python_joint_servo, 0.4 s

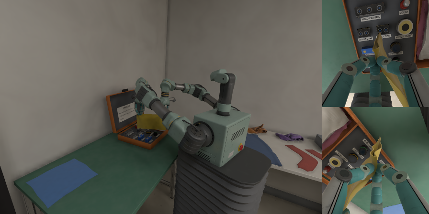R joints 109 16 -87 86 -114 118 77, 509 -26 235, 5 5 -100, -71 71 0, 0, tips 0 -11 147, 6 3 149, -4 6 149. L joints 115 7 -115 46 -98 111 -47, 639 103 235, 6 5 -100, 71 -71 0, 0, tips 0 12 147, 6 -3 148, -4 -3 148. Torso joints 330. Base. Camera -303 712 622, 72 -63 -28, -65 -76 4
right.servo_j([1.895, 0.274, -1.515, 1.501, -1.993, 2.053, 1.351])
right.gripper.move(0.000)
right.move_thumb(0.000, -0.011, 0.147)
right.move_index(0.006, 0.003, 0.149)
right.move_middle(-0.004, 0.006, 0.149)
left.servo_j([2.002, 0.117, -1.998, 0.807, -1.718, 1.945, -0.812])
left.gripper.move(0.000)
left.move_thumb(0.000, 0.012, 0.147)
left.move_index(0.006, -0.003, 0.148)
left.move_middle(-0.004, -0.003, 0.148)
torso.move(0.330)
base.move(0.000, 0.000, 0.000)

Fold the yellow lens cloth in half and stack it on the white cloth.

right.servo_j([1.890, 0.291, -1.515, 1.504, -1.991, 2.049, 1.339])
right.gripper.move(0.020)
right.move_thumb(0.000, 0.007, 0.137)
right.move_index(-0.020, -0.012, 0.131)
right.move_middle(0.020, -0.012, 0.131)
left.servo_j([1.995, 0.090, -2.004, 0.772, -1.719, 1.956, -0.825])
left.gripper.move(0.016)
left.move_thumb(0.000, -0.006, 0.138)
left.move_index(-0.017, 0.010, 0.132)
left.move_middle(0.019, 0.011, 0.131)
base.move(0.035, -0.048, -0.138)
